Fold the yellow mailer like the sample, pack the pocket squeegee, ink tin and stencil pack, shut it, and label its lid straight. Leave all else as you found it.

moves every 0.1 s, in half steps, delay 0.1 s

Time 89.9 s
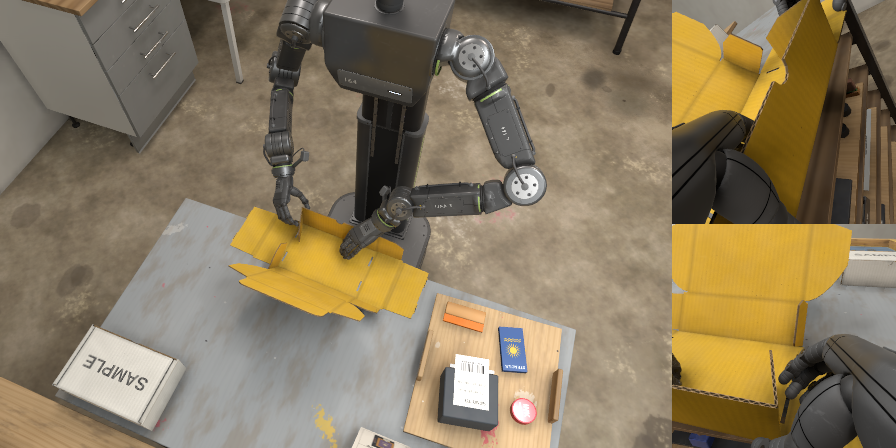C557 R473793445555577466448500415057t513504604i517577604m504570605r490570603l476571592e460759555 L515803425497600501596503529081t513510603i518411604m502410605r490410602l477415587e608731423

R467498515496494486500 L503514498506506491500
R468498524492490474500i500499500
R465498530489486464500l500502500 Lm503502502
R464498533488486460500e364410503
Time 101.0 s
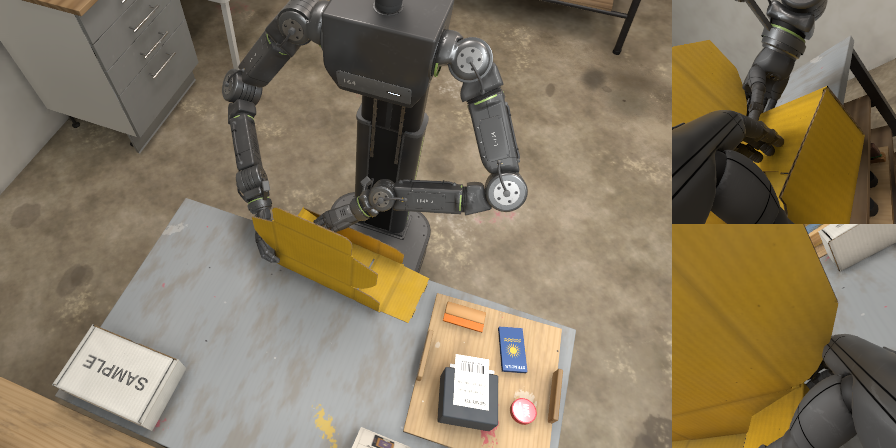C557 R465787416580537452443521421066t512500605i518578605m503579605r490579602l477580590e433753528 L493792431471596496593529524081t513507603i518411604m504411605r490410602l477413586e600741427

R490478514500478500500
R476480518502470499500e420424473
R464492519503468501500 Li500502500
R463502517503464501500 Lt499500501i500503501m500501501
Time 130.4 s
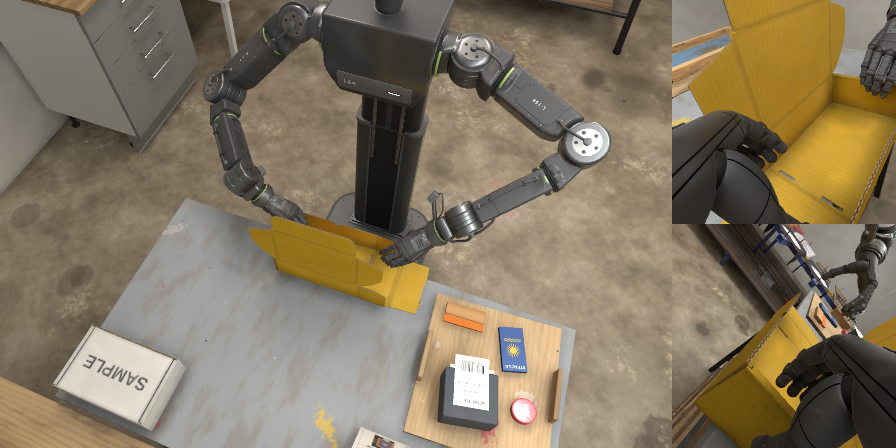C557 R469788433512598482594483470044t513511605i518567606m503568606r490568602l477570592e423744517 L536774408467587538579503561070t513502605i517419605m503420605r490419602l477419589e632704429

R502438484521520499500
R501456480525524498500
R501468480527526497500
R501474480528528496500
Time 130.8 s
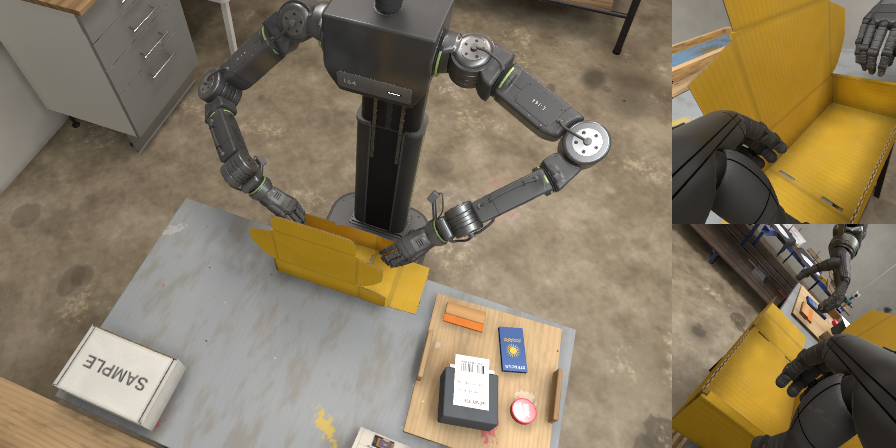C557 R469777431511599493590487458044t513511605i518567606m503568606r490568602l477570592e421741512 L536774408467587538579503561070t513502605i517419605m503420605r490419602l477419589e632704429

R501476480528528496500
R501480483522522497500e500490467
R501488490513514498500e497490478
hold
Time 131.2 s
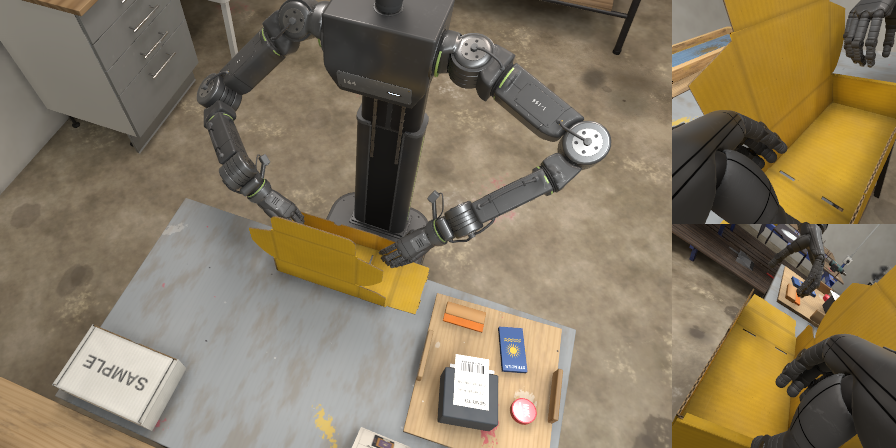C557 R469773428513599506582492443044t513511605i518567606m503568606r490568602l477570592e421739506 L536774408467587538579503561070t513502605i517419605m503420605r490419602l477419589e632704429

hold
R499498503500500500500
hold
R504500499498498501500 L500500500501498502500
R530508483494488509500 L508508490507490507500
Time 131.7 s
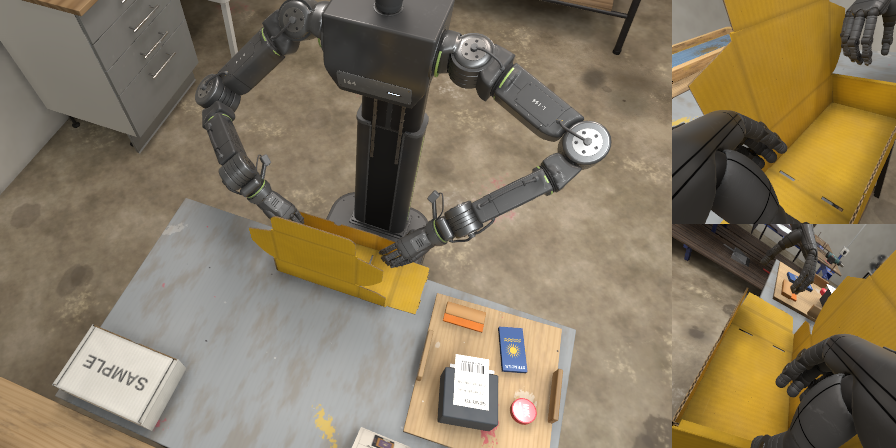C557 R469773427514599507581493442044t513511605i518567606m503568606r490568602l477570592e421739506 L536774408467587538579503561070t513502605i517419605m503420605r490419602l477419589e632704429

R556522466489478517500e522500438 L514518477515480516500
R571546456488472522500e535506425 L519526466519472521500
R568572458488472522500e543514434 L521530462521470525500
R547600474 L520532461521468525500
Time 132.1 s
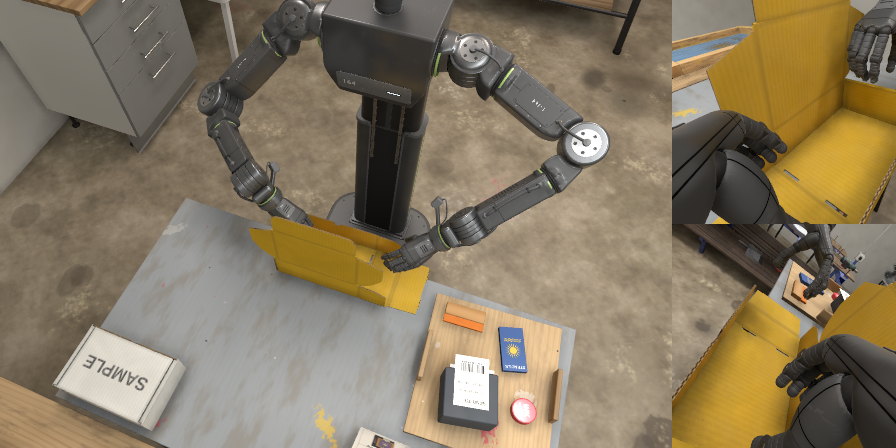C557 R476776423506600504587497450044t513511605i518567606m503568606r490568602l477570592e424740498 L538776405458581541573504568070t513502605i517419605m503420605r490419602l477419589e633707431

R524616489494490506500 L519532459521468525500
R507610500497496502500 L512530449522468526500
R501592504 L502530437521470525500e479576516
R498568504 L484528413519476521500e455584501
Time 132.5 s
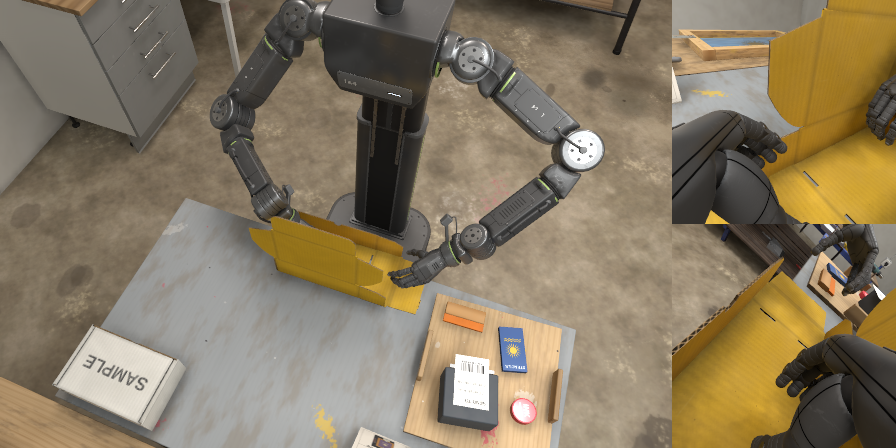C557 R482796419499600501591501458044t513511605i518567606m503568606r490568602l477570592e433746494 L540782396437566541557504582070t513502605i517419605m503420605r490419602l477419589e632719435

R499548503 L467526395515484516500e428588485
R498526501 L457524383513488516500e404582470
L451524384510490512500e389570458
L437526403509492511500
